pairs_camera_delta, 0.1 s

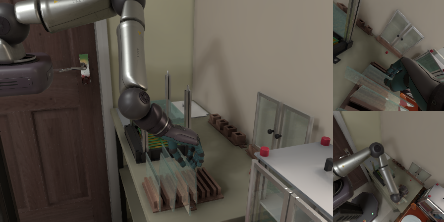R 53 142 795, 13 92 38, 95 -23 23, 0, tips 15 39 123, 22 55 125, 4 55 124, -13 57 122, -28 70 109. Base. Camera 506, -1 -94 -35

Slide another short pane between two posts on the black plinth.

position x=+0 y=-13 z=-5 grip=-1 thumb thumb_x=+0 thumb_y=+7 thumb_z=-2 index index_x=-1 index_y=-2 index_z=+0 middle middle_x=+0 middle_y=-1 middle_z=-1 ring ring_x=+0 ring_y=+0 ring_z=+0 little little_x=+0 little_y=+0 little_z=+0 | base forward=+0 left=+0 turn_left=+0.0
